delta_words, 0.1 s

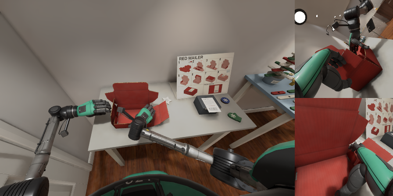R -46 551 344, -31 88 36, 63 -9 77, 96, tips 15 -36 106, 21 130 107, 4 131 108, -12 131 105, -31 125 83. L -230 506 342, 64 65 40, -74 67 9, 46, tips 15 -16 124, 21 -77 125, 4 -77 125, -12 -78 121, -27 -80 109. Base. Head -8 46. Camera 607, 1 75 66, 100 -1 0

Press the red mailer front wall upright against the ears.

R down 10 tipnear 2 tipleft 2t500500500i500501499m494488506r500500500l501500500 L right 37 down 3 away 15 tipaway 9 cw 6 tipleft 1 open 1t500500500i500499500m500500500r500500500l500499500 B500500500
